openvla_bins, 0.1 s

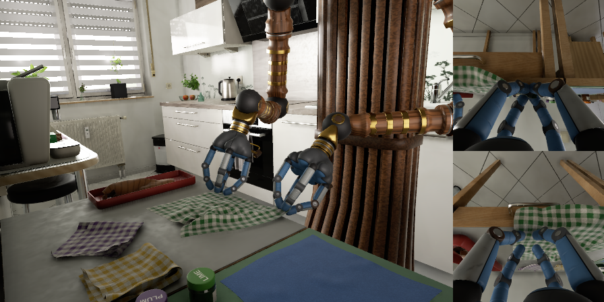R -22 111 951, -33 94 -8, -10 -12 -99, 28, tips 0 -23 178, 24 0 179, 0 25 179, -25 0 179. L 152 143 798, -58 76 -30, 81 56 -18, 6, tips 0 14 176, 10 2 175, -1 -11 176, -11 0 175. Base. Camera 1100, -5 -97 -22

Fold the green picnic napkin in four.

127 128 127 128 128 128 40 128 128 128 128 128 128 128 128 128 128 128 128 128 128 128 128 128 128 0 128 128 128 128 128 128 128 128 128 128 128 128 128 128 128
